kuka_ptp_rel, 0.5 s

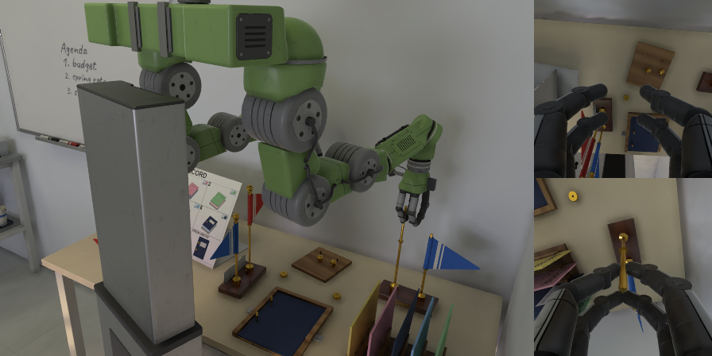R joints -2 14 70 17 44 -126 43, 602 -182 270, 0 -1 -100, 100 6 0, 2, tips 18 -8 147, 18 10 148, -18 5 145, -18 -6 145. L joints 0 -1 87 27 119 149 -130, 548 194 333, 0 0 -100, 35 -94 0, 34, tips 18 25 147, 18 -25 146, -18 -25 146, -18 25 146. Torso joints 838. Base. Camera -428 -737 815, 62 70 -36, 75 -66 2

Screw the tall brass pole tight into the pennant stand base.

R: PTP_REL {A1 -0.34, A2 -4.44, A3 4.38, A4 0.11, A5 0.18, A6 0.22, A7 37.50}
R: GRIP(0.0)
R: SET_index({index_x -1.0, index_y -0.8, index_z -0.7})
L: PTP_REL {A1 0.00, A2 -0.20, A3 -0.39, A4 0.45, A5 0.28, A6 -0.34, A7 0.28}
L: GRIP(34.6)
SET_torso({t1 2.6})
